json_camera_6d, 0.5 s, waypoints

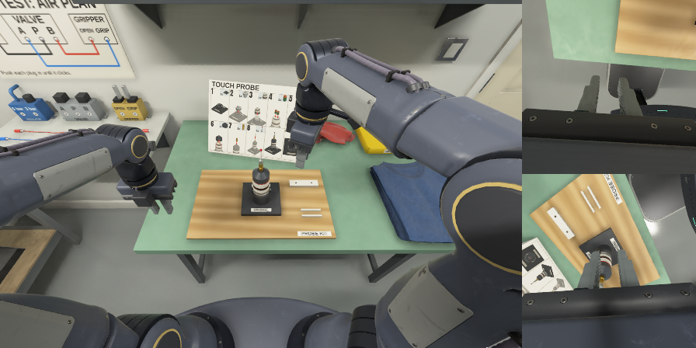R 101 -37 530, 0 65 76, -43 69 -59, 23. L -258 92 572, 0 66 75, 100 -1 0, 25. Base. Head 0 49. Camera 683, 0 -66 -76
{"right": {"position": [0.101, -0.037, 0.530], "rotation": [0.905, 0.324, -0.275, -0.426, 0.685, -0.591], "gripper": 0.023}, "left": {"position": [-0.258, 0.092, 0.572], "rotation": [-0.007, -0.751, 0.660, 1.000, -0.006, 0.004], "gripper": 0.025}, "base": [0.000, 0.000, 0.000], "head": [-0.001, 0.854]}

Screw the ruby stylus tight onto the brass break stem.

{"right": {"position": [0.167, 0.006, 0.496], "rotation": [0.996, 0.069, -0.057, -0.089, 0.748, -0.657], "gripper": 0.023}, "left": {"position": [-0.258, 0.091, 0.572], "rotation": [-0.007, -0.752, 0.660, 1.000, -0.005, 0.006], "gripper": 0.025}, "base": [0.000, 0.000, 0.000], "head": [0.001, 0.855]}
